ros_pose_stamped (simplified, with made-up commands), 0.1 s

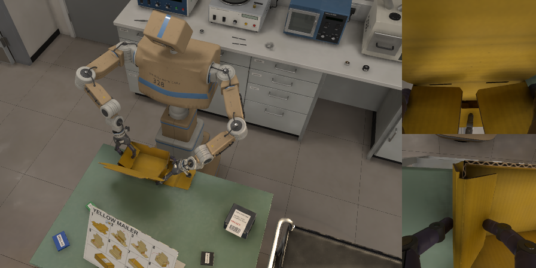R 450 -114 910, 17 23 -96, -4 97 22, 38, tips 0 -28 146, 0 26 146. L 450 87 876, 1 -75 -66, 100 1 0, 126, tips 0 86 140, 0 -83 141. Base. Camera 1348 585 2506, -58 -19 -79, -32 95 1
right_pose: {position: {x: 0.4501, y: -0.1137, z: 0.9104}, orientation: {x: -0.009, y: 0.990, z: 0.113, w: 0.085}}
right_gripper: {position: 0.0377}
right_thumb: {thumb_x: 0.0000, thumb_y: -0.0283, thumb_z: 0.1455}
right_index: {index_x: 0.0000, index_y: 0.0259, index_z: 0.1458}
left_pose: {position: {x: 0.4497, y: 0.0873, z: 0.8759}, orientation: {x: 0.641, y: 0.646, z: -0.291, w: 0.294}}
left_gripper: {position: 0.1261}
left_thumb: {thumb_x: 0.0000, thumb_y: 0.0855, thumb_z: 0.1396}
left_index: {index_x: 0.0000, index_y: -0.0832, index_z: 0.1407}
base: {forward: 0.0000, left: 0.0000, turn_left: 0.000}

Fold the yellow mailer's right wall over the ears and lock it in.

right_pose: {position: {x: 0.4505, y: -0.1168, z: 0.9059}, orientation: {x: -0.008, y: 0.993, z: 0.082, w: 0.089}}
right_gripper: {position: 0.0200}
right_thumb: {thumb_x: 0.0000, thumb_y: -0.0193, thumb_z: 0.1435}
right_index: {index_x: 0.0000, index_y: 0.0149, index_z: 0.1438}
left_pose: {position: {x: 0.4500, y: 0.0871, z: 0.8761}, orientation: {x: 0.641, y: 0.647, z: -0.291, w: 0.294}}
left_thumb: {thumb_x: 0.0000, thumb_y: 0.0775, thumb_z: 0.1436}
left_index: {index_x: 0.0000, index_y: -0.0791, index_z: 0.1427}
